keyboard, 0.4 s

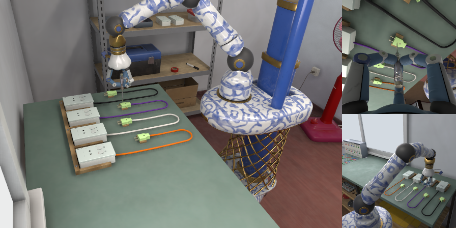R -175 580 1105, 6 100 4, 93 -7 36, 8, tips 0 -13 132, 8 6 131, -11 6 131. Base. Camera 686, 3 54 84, 100 -5 0

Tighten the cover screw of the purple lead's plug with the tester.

> d10 f2 w4 j1 x8 thumb 0 -1 0 index 0 -1 0 middle 1 0 -1
